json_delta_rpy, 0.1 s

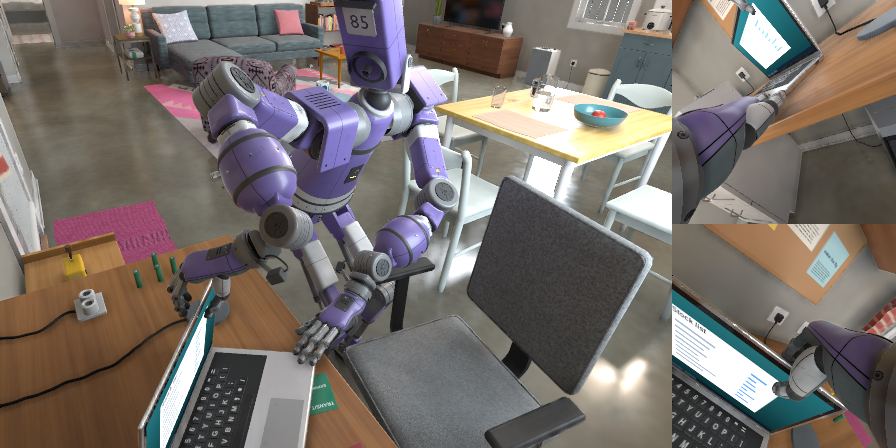R 306 -645 954, -18 -25 -95, -59 -74 31, 23, tips 13 26 124, 21 65 126, 4 65 125, -13 65 122. L 357 -392 715, 8 -35 -93, -19 91 -36, 30, tips 55 -104 75, 28 -144 96, 6 -154 101, -16 -145 97. Camera 865 -850 1472, -62 59 -52, 68 74 3

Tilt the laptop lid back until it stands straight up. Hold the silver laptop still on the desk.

{"right": {"position": {"x": -2.7, "y": -1.6, "z": -0.5}, "rotation": {"roll": 0.9, "pitch": -0.6, "yaw": 0.0}, "grip": 0.04, "thumb": {"thumb_x": 0.4, "thumb_y": 1.2, "thumb_z": -0.6}}, "left": {"grip": 0.16, "middle": {"middle_x": -1.1, "middle_y": 0.6, "middle_z": 0.7}, "ring": {"ring_x": -1.0, "ring_y": 0.0, "ring_z": 0.6}}}
